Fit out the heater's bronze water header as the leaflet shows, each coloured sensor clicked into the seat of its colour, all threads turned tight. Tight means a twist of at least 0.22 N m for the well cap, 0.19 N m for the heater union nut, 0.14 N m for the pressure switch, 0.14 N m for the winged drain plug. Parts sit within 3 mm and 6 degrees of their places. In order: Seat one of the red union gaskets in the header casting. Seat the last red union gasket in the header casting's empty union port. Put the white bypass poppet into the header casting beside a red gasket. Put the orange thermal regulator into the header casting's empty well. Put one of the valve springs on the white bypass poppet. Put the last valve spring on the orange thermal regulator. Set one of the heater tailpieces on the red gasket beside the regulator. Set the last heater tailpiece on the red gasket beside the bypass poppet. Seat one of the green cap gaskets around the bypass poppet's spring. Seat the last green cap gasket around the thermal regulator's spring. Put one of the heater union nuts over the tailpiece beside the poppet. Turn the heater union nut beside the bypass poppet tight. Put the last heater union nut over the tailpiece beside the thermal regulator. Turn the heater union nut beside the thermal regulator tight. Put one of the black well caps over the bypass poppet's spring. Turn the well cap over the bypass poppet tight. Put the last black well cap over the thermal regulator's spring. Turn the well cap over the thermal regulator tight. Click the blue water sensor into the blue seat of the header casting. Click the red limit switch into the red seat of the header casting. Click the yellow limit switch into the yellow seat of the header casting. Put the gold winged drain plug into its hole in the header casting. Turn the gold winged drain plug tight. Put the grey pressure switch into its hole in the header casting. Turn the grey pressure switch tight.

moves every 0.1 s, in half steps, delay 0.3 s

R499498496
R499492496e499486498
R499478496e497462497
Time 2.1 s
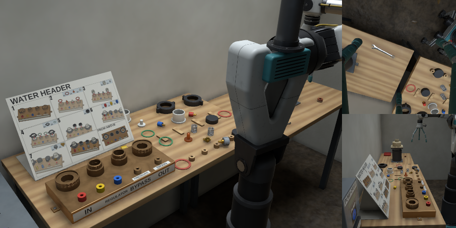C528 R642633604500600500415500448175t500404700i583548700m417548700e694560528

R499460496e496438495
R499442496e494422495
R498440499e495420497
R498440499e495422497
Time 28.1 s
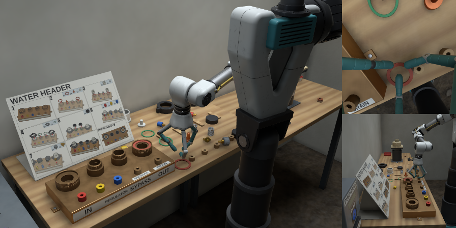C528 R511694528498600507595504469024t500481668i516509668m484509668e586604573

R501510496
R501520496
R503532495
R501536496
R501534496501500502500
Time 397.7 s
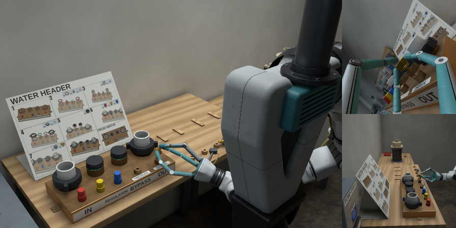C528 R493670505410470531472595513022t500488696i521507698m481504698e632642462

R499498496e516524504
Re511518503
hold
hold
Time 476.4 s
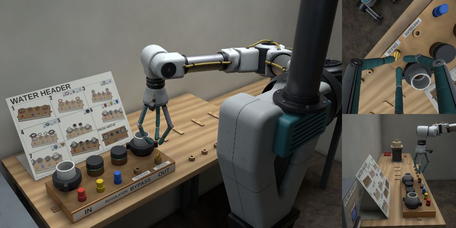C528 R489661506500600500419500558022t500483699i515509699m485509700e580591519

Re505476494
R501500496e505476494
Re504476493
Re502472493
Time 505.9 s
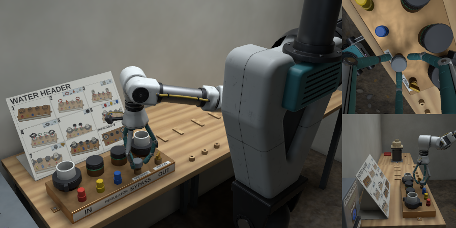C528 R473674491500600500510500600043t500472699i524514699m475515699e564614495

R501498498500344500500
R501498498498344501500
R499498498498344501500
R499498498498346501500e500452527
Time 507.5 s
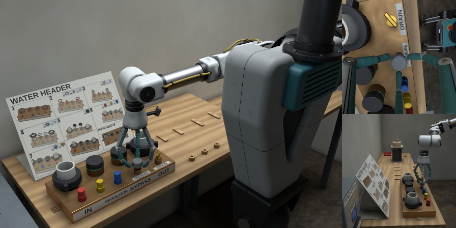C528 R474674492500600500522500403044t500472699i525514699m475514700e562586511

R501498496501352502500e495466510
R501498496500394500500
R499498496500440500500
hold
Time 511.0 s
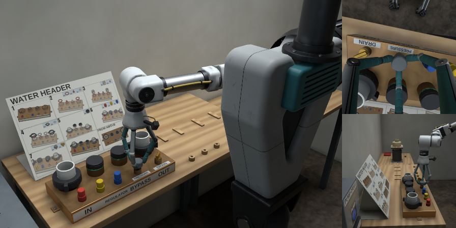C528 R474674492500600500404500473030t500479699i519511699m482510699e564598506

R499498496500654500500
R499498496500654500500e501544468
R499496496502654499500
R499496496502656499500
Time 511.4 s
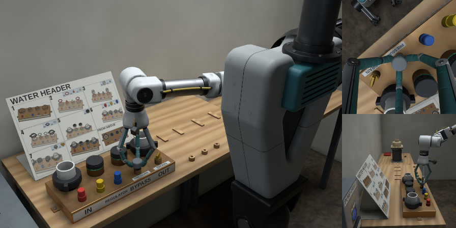C528 R474674492500600500423500564030t500479699i519511699m482511699e565607501

R499498498502656499500e497548461
R499498498500654500500
R499498498500628500500
R499498498500582500500
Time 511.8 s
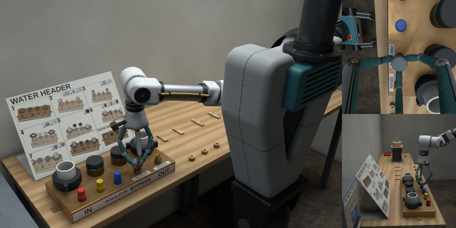C528 R474674491501600500499500600030t500479699i519511699m482511699e564614495

R499498498502540499500
hold
Ri479488492m520487492
hold
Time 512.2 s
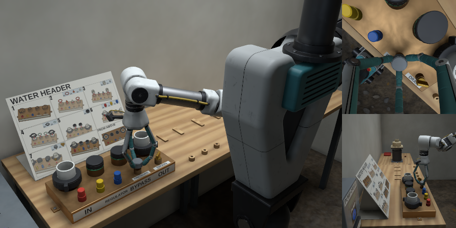C528 R474674491500600499560501580030t500479699i519511699m482511699e563620490

R501496498t500512497i484491495m515490495
Rt500504499i495497499m505497499
R501494498t500499500i501500500m500501500
Rt500499500i501501500m499501500
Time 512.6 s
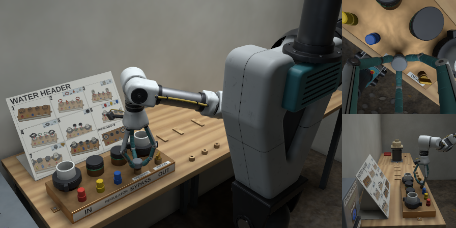C528 R474674491500600500563500578031t500478699i520511699m481511699e563620490

R499496498501492502500t500499500i501501500m498501500
R499498498501452502500t500498500i501501500m498501500
R499500498500406500500t500496500i503502500m497502500e508464535
R499500498500370500500m497502500
R499498498500352500500m497502500
R501498496500348500500t500499500
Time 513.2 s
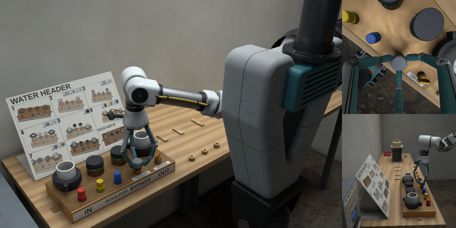C528 R474674492500600500552500585036t500476699i522513700m479512700e564618492

R501498496500346500500e506446542
R501498498500346500500
R499498498500344500500
R499498498499344498500
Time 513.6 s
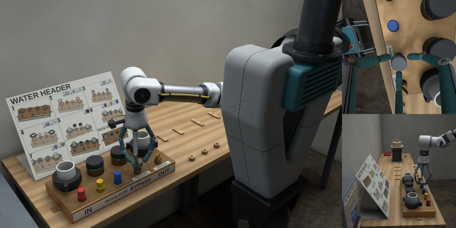C528 R474674492500600500474499597043t500472699i524514700m476514700e565610499

R501498498499344498500
R501498498499346498500
R499498496498346501500e499454525
R499496498498346501500
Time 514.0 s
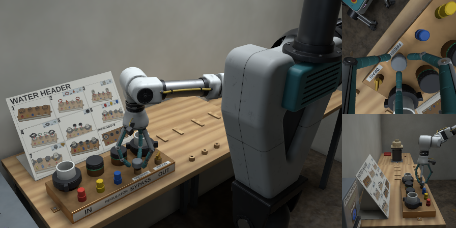C528 R474674492500600501410500543043t500472699i524514700m476514700e565602504

R499496498500346500500
R501496498500344500500
R499498496500344500500
R499498498500344500500
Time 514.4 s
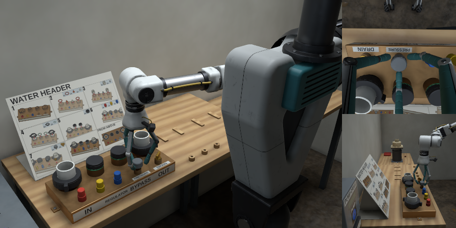C528 R474674492500600500409500459043t500472699i524514700m476514700e564595508

R499498496500346500500e494460514
R501498498500346500500
R499496496500346500500
R499498498500344500500
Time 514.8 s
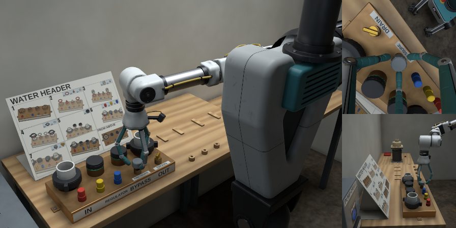C528 R474674492500600500472500404043t500472699i524514700m476514700e563589510

R499498496500344500500
R499498498500344500500
R501498498500352500500e492466509
R501496498500392500500
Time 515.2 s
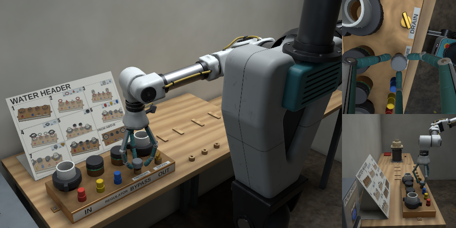C528 R474674492500600500555500416043t500472699i524514700m476514700e561584512

hold
hold
hold
hold
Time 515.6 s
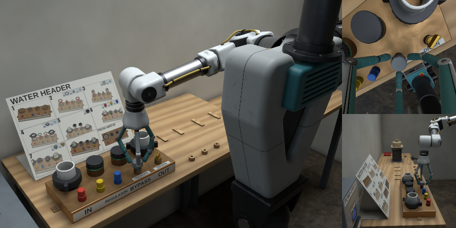C528 R474674492500600500597500476043t500472699i524514700m476514700e560579513

hold
Rt500505500i495497500m505497500
hold
Rt500505500i495497500
Rt500500501i495497500m505497500
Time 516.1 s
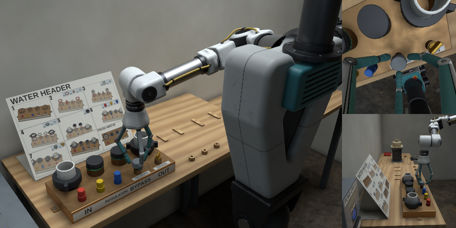C528 R474674492500600500598500481043t500472699i524514700m476514700e560579513

Rt500501500i499499500m501499500
Rt500507498i492495497m508495497
Rt500514495i484491494m516491494
Rt500518494i478488491m522488491
R499498496500526500500t500516495m521488492
R499498496500572500500
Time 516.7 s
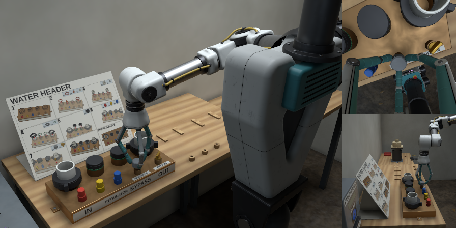C528 R474674492500600500598500481031t500478699i519510699m481511699e560579513

R499498496500614500500
R499498496500640500500
R499498496500650500500
R499498496500654500500e510530493
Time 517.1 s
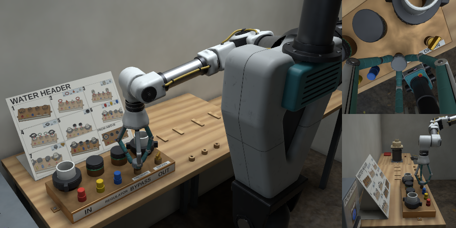C528 R474674492500600500588500453030t500478699i519510699m482511699e561581512

R499498496502656499500
R499498496502656499500
R499498496500656500500
R499498496500656500500
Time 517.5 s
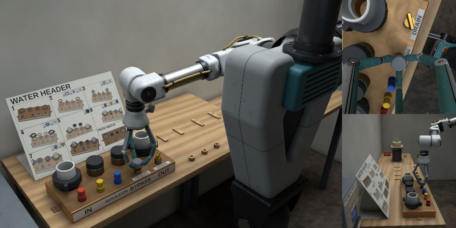C528 R474674492500600499533500406030t500479699i519510699m482511699e562585511

R499498498500654500500
R499498496500654500500e508536485
R499498496500654500500i478490492m520487492
R499498496500656500500
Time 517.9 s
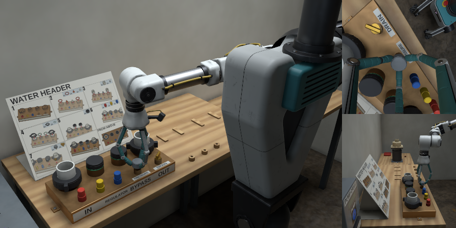C528 R474674491500600500450500414030t500478699i519510699m482511699e563591509

R499498496500656500500
R499498498502656499500
R499498498502656499500e506540477
R499498496500656500500
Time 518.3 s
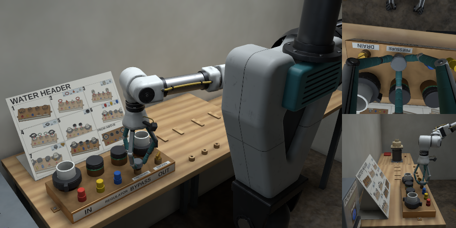C528 R474674491500600500400499493030t500478699i518510699m481510699e564599506

R501498496500656500500
R501498498500656500500
R501498496500656500500
R499498496500654500500e500548465
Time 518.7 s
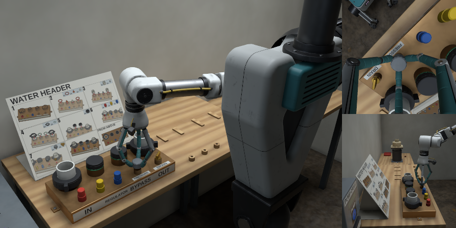C528 R474674492500600500430500572030t500479699i518511699m481510699e565606501

R501498496502654499500
R501498496502654499500
R501498496500630500500
R501498496500584500500
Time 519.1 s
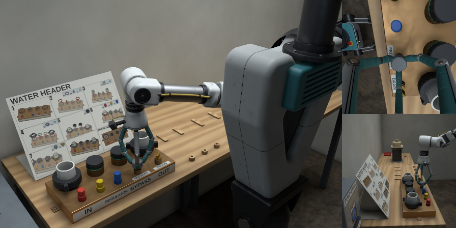C528 R474674492500600500509500600030t500479699i518511699m481511699e564614495

hold
hold
hold
hold
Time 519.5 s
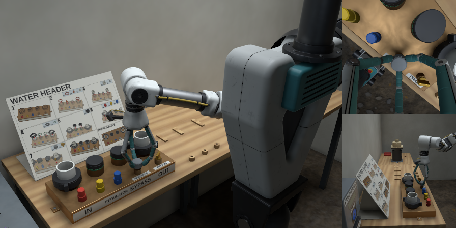C528 R474674492500600500562500579030t500479698i518511699m481511699e563620490

R501496496t500511497i484491495m516491495
Rt500504499i494497498m505497498
Rt500499500i500501500m499500500
R499496496500492500500t500499500i501501500m499500500
R499498498500452500500t500498500m498500500e507478523
R499500498500406500500t500498500i501501500m498501500
R499500498500370500500t500497500i503501500m497502500
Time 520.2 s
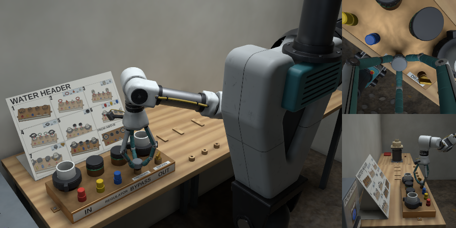C528 R474674491500600500562500578033t500478699i520512700m480512699e563620490

R499500498500352500500
R499498498500346500500t500498500i503501500m498501500e509444545
R502498499500346500500t500498501
R501498498500346500500
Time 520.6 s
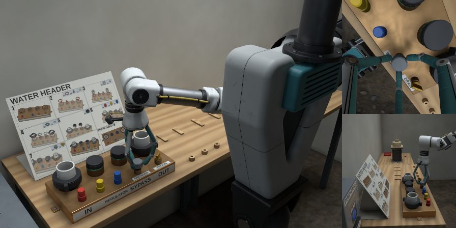C528 R474675491500600500517500599039t500475699i522514700m477513699e564614495

R501498498500346500500
R499498496500344500500t500499500
R499496498500344500500
R499498498499344498500e498450528
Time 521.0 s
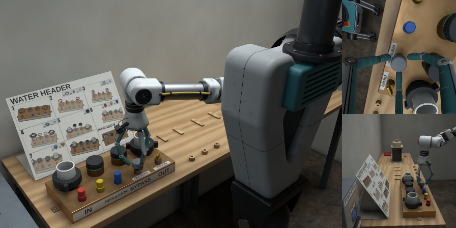C528 R474675491500600501436499577043t500472700i524514700m476514699e565606501

R499496498499346498500
R499498498499346498500
R501498498500346500500
R501498498500344500500
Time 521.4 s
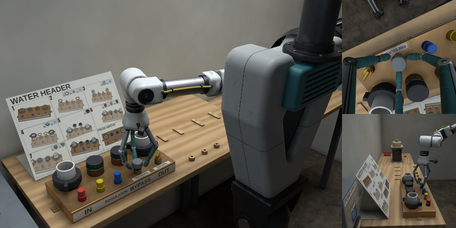C528 R474675491499600500400499501043t500472700i524514700m476514699e564598506

R501496498500344500500
R499496498500344500500e492458517
R499498496500344500500
R499498498500344500500
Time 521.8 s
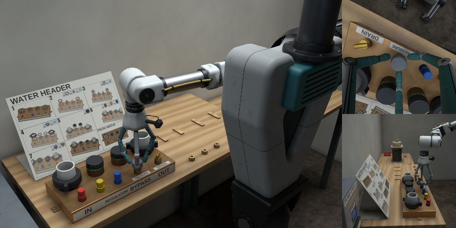C528 R474675492500600500434500424043t500472700i524514700m476514699e563592509

R501498498500344500500
R499498498502346499500
R501498496502346499500e493464510
R499496496500344500500
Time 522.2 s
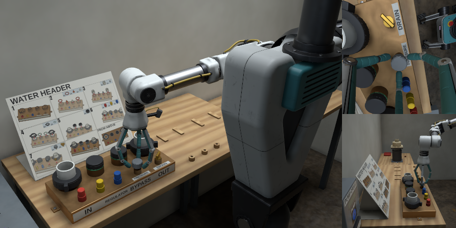C528 R474675491500600500516500401043t500472700i524514700m476514699e562586511

R499496496500352500500
R499496498500392500500
R499498498
R501498498500476500500
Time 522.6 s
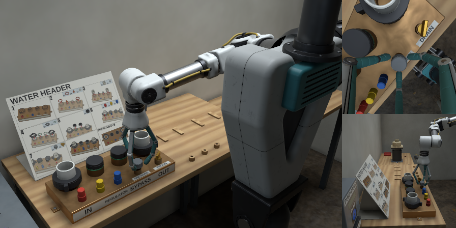C528 R474674491500600500585500448043t500472700i524514700m476514699e560581512

hold
hold
hold
hold
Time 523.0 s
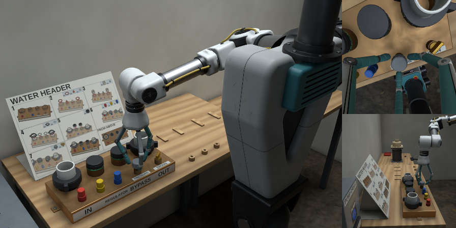C528 R474674491500600500598500482043t500472700i524514700m476514699e560579513

Rt500505500i495497500m504497500
hold
Rt500505500i495497500m504498500
Rt500505500i495497500m504498500
Rt500505500i499499500m501500500
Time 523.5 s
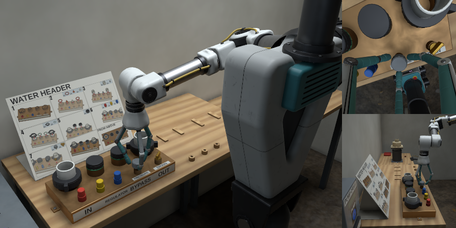C528 R474674492500600500598500482036t500476700i521512700m479512699e560579513

Rt500504499i494496498m506497498
Rt500510496i486492494m514492495
Rt500516494i478487491m521488492
R499498496500524500500m521488492
R499498496500568500500t500516495
R499498496502610499500i479489492
R501498496502636499500e507524494
